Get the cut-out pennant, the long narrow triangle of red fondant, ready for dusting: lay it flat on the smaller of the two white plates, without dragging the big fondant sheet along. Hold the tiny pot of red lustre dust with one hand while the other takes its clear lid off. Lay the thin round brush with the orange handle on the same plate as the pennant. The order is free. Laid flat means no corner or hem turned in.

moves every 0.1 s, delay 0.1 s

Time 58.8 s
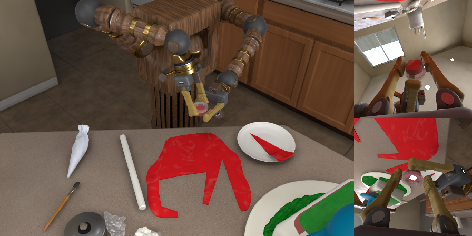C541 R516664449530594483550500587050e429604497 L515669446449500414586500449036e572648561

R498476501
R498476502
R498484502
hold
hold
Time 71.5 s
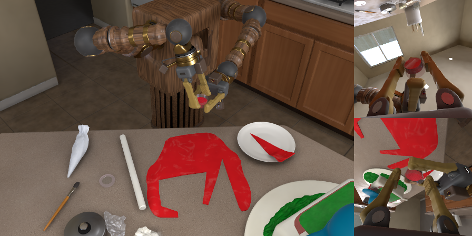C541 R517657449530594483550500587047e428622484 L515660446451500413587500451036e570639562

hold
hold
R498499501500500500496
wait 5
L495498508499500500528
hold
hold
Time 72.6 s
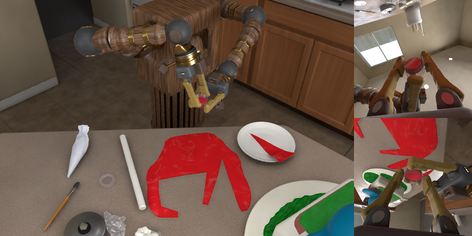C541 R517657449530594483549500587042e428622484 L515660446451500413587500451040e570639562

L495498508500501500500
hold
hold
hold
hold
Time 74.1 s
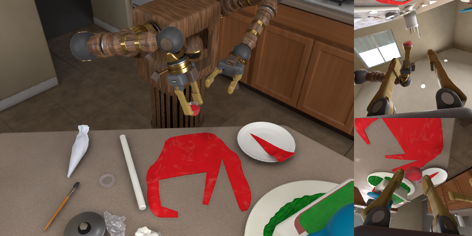C541 R510661442530594482552500586042e424626484 L534661474456506411590504456064e589622581

R454523467500505501500 L547506554518490502500
R454523467500505501500 L548507553519489503500
R454522467499505501500e497517496 L548507553519489503500
R454522467499505500500 L549507553519489503500
R454523468500505500500 L549507554519489502500
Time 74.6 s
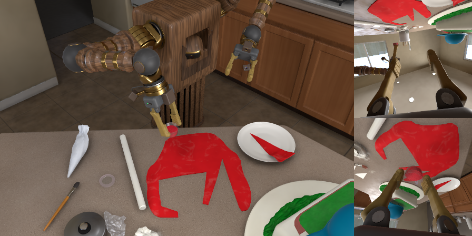C541 R493670428528594481557500582042e416637484 L554664495468526409595516472064e594607602

R454523468500505500500 L549507554519489502500
R454523468500505501500 L549507554519489502500
R453522468 L549507554519489503500
R453522468499504501500 L549506553519488503500
R453522469499505500500 L550507554519488502500
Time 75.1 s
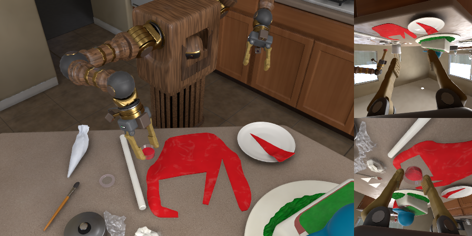C541 R476679414527594480561499579042e411645485 L574667515480547414597524491064e595599625

R454523469499505500500 L548506552519489502500
R454524470500505500500 L545506550518490502500
R458526472500505500500 L537505541515492502500
R463529476 L527504531511494501500
R472533483499503501500 L517502520507496500500
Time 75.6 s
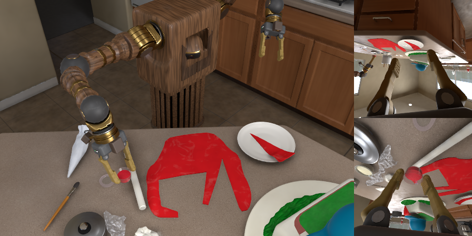C541 R459689401526594479566499575042e411647485 L591670534489565425596527509064e592596644

R482537491
R490537498
R494533502 L501499503501499500500
R496526504 L499499502
R498519505
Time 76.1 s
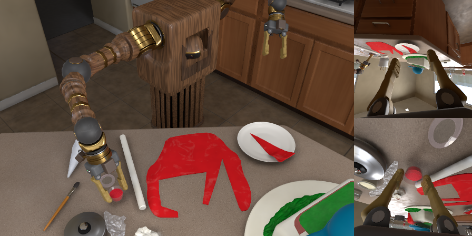C541 R454704396525594477568500574042e412650483 L594670537491568427595527513064e590595647

R498513505
hold
R497502505500500500517
L499499501
hold
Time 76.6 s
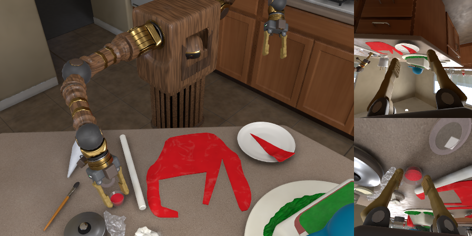C541 R454708397525594477568500574052e412651483 L594670537491568428595527514064e590595647

R498498504
hold
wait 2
R498483505e514492492
R497469505
R493460505501502500500
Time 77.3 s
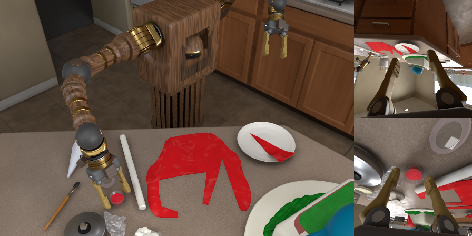C541 R454706396525594477568500574059e412651483 L594670537491568428595527514064e590595647

R488460505501505500497
R484468505503511501500
R482478506504517501494
R480487506506522501500
R479492506506524502496
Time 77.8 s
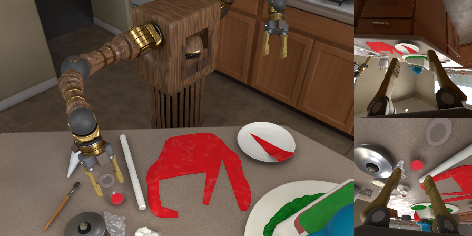C541 R450694397522595477576498565053e412649484 L594670537491568428595527514064e590595646

R477495506506525502500
R476496506506525502500
R475497506506525502500
R474497506507525502494
R474498507507525502500
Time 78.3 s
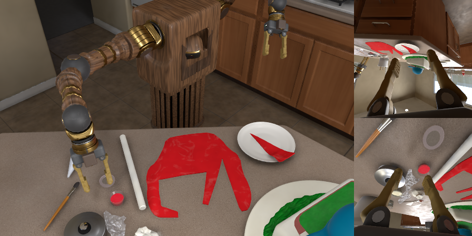C541 R441693397512597479593496536046e412647484 L594670537491568428595527514064e590595646

R475497507506525502497
R475498507506525502500
R475497507506525502497
R476498508506525502500
R477499508506525502497
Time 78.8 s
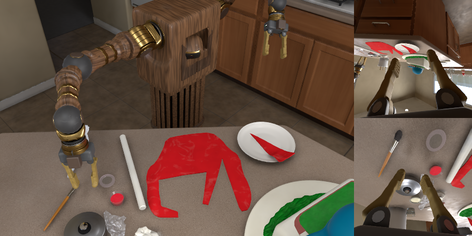C541 R432693398504599485600496502037e414645483 L594670537491568428595527514064e590595647

R478500508506525502500
R478503508506524501500
R471512508505519501500
R464521509504513501500
R464526509
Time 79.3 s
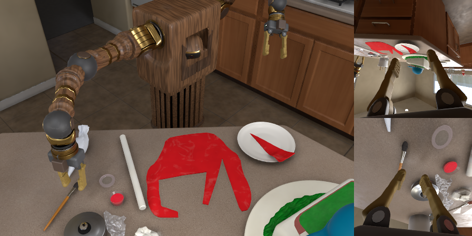C541 R423695398499600493596499471034e419643481 L594670537491568428595527514064e590595647

R470525508
R481517508
hold
R496502507
hold
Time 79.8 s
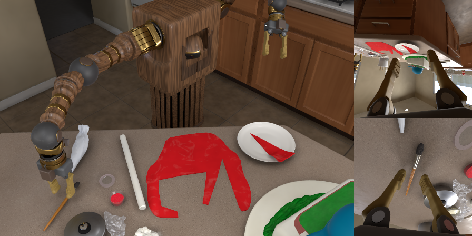C541 R414703399498600495595500467034e420647479 L594670537491568428595527514064e590595647

hold
R499498507
R499499507499500500496
R499505507
R499512507498500500495
R499516507
